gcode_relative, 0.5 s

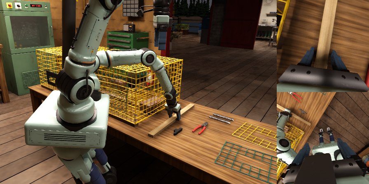R 297 17 1161, 0 0 -100, 0 -100 0, 94. L 504 409 619, 28 31 -91, 74 -67 0, 56. Camera 121 -916 1284, 9 94 -34, 100 -9 2

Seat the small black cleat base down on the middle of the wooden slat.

T2 G91 G1 X0.0 Y-1.4 Z23.4 A0.0 B0.0 C0.0 S56.6
